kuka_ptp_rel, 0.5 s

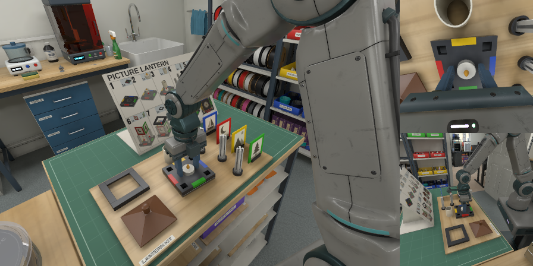R joints 4 22 18 118 -10 42 9, 484 83 44, 0 0 -100, 20 -98 0, 48. Torso joints 434. Camera 49 236 492, 75 -34 -57, -43 -90 -2

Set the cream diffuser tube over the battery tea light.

PTP_REL {A1 1.26, A2 2.47, A3 3.35, A4 -14.71, A5 -0.15, A6 12.86, A7 -4.41}
GRIP(60.4)
SET_torso({t1 0.9})
